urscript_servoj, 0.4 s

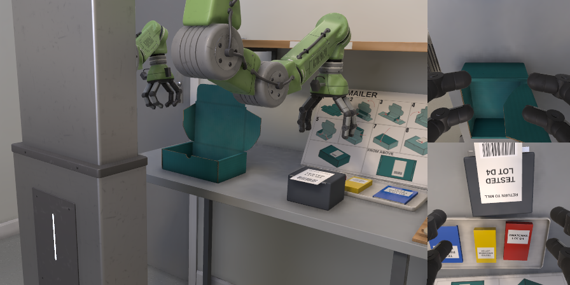R joints 8 -14 69 64 105 165 8, 484 -247 993, 1 0 -100, 2 100 0, 104, tips 19 -60 146, 18 60 147, -18 60 147, -18 -60 147. L joints 26 -7 76 41 127 152 -87, 487 347 988, 0 -19 -98, 100 -3 0, 49, tips 18 33 131, 18 -33 131, -18 -32 131, -18 32 132. Torso joints 772. Base. Camera -608 -703 1211, 78 59 -22, 61 -79 2
servoj([0.1310, -0.2397, 1.2032, 1.1115, 1.8280, 2.8836, 0.1462]) # right
rq_move(45) # right
set_thumb([0.019, -0.060, 0.146]) # right
set_index([0.018, 0.060, 0.147]) # right
set_middle([-0.018, 0.060, 0.147]) # right
set_ring([-0.018, -0.060, 0.147]) # right
servoj([0.4455, -0.1152, 1.3271, 0.7082, 2.2168, 2.6532, -1.5100]) # left
rq_move(155) # left
set_thumb([0.018, 0.033, 0.131]) # left
set_index([0.018, -0.033, 0.131]) # left
set_middle([-0.018, -0.032, 0.131]) # left
set_ring([-0.018, 0.032, 0.132]) # left
set_torso([0.772])
set_base([0.000, 0.000, 0.0000])

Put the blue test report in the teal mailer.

servoj([0.1311, -0.2359, 1.2001, 1.1103, 1.8282, 2.8824, 0.1472]) # right
set_middle([-0.018, 0.059, 0.147]) # right
servoj([0.4442, -0.1118, 1.3239, 0.7074, 2.2181, 2.6523, -1.5084]) # left
rq_move(156) # left
set_ring([-0.018, 0.031, 0.132]) # left
set_base([0.000, 0.000, -0.0002])
